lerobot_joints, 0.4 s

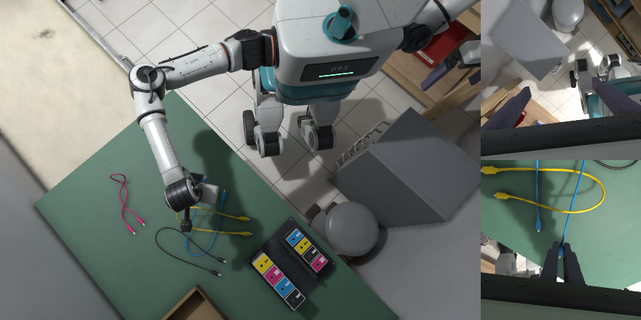R joints 129 65 -125 86 -65 104 38, 397 -424 83, -25 10 -96, -34 -94 -1, 10. L joints 23 132 20 123 -31 99 -143, 226 297 245, 0 0 -100, 0 -100 0, 128. Torso joints 231. Base. Camera 582 -334 1038, -25 3 -97, 12 99 0
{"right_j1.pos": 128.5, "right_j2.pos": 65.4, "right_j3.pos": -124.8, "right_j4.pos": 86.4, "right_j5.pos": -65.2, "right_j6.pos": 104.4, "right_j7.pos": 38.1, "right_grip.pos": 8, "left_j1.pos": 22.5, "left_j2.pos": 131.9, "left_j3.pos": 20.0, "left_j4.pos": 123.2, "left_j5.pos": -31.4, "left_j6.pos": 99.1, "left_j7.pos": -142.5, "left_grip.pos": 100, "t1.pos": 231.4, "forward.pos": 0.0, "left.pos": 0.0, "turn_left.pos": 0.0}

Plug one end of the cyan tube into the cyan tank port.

{"right_j1.pos": 146.4, "right_j2.pos": 73.7, "right_j3.pos": -119.9, "right_j4.pos": 100.7, "right_j5.pos": -73.6, "right_j6.pos": 109.3, "right_j7.pos": 48.1, "right_grip.pos": 0, "left_j1.pos": 22.6, "left_j2.pos": 131.8, "left_j3.pos": 20.0, "left_j4.pos": 123.4, "left_j5.pos": -31.5, "left_j6.pos": 99.0, "left_j7.pos": -142.5, "left_grip.pos": 100, "t1.pos": 232.2, "forward.pos": 0.0, "left.pos": 0.0, "turn_left.pos": 0.0}
